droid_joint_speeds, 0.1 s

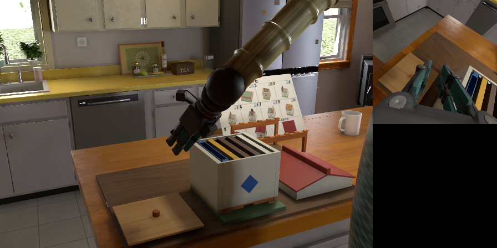R joints 131 5 58 118 67 49 105, 646 210 223, 61 24 -75, 37 -93 1, 26. Torso joints 770. Base. Camera -205 550 567, 88 -37 -30, -39 -92 -1

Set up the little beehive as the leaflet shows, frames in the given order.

[-0.17, -0.24, 0.02, -0.19, -0.14, -0.13, -0.05, 0.77, 0.005, 0.000, 0.000, 0.00]
